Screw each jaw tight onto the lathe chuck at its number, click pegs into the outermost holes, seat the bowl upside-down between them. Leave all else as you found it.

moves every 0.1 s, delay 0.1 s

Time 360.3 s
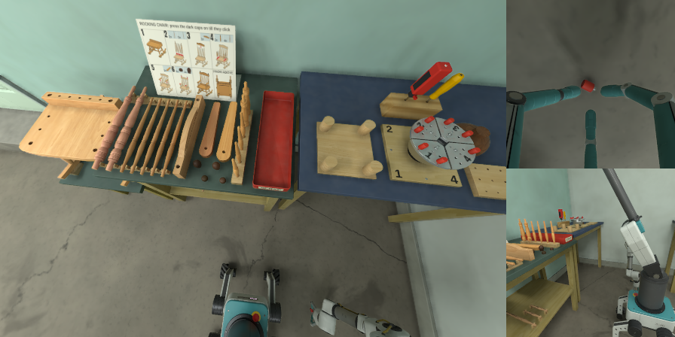C569 R601849129508598481535479409032t500478700i519511700m481511700e623693160

R498505498500501500500
R497511497500502500500
R497520497e486520506
R498525498e482525508
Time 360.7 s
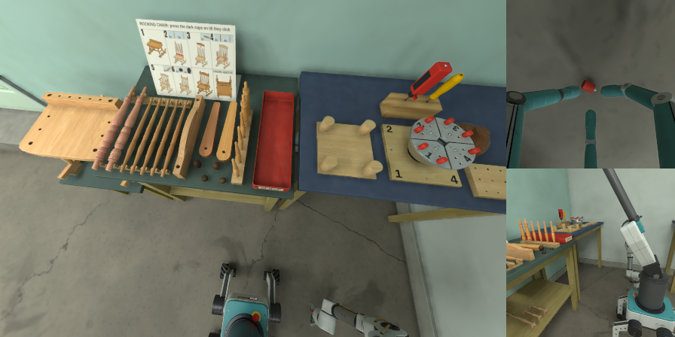C569 R600851129507598481534479408032t500478700i519511700m481511700e622694160

R499527500
R500525500
R500521500
R499516500
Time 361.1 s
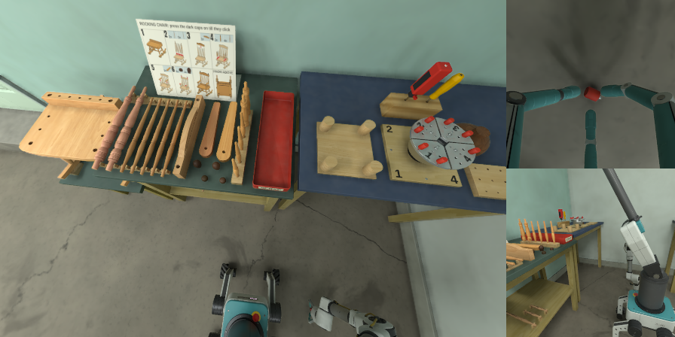C569 R600859129507598481533479408032t500478700i519511700m481511700e617701162

R499511500e490512500
R500506500e493507497
R499503499
hold
